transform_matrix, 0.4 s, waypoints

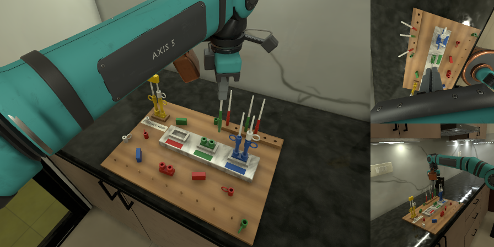R 707 -361 254, 0 0 -100, -98 -22 0, 3. Camera 286 -381 587, 66 19 -72, 22 -97 -6
matrix: 0.216 -0.976 0.004 0.707 -0.976 -0.216 -0.004 -0.361 0.004 -0.003 -1.000 0.254; gripper: 0.003

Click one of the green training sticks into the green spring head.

matrix: 0.216 -0.976 0.003 0.701 -0.976 -0.216 0.003 -0.342 -0.002 -0.004 -1.000 0.220; gripper: 0.000
